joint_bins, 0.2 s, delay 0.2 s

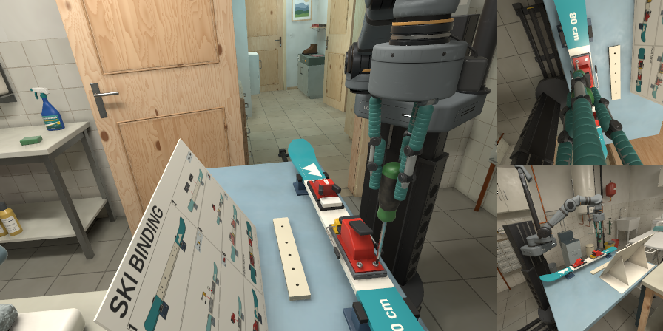R joints 3 -43 47 49 -31 101 -81, 576 293 242, -1 0 -100, 100 -2 -1, 31. Torso joints 843. Base. Camera 960 476 471, -49 -75 -45, -81 58 -7

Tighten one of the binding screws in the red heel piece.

128 128 130 129 129 125 127 31 128 128 128 128
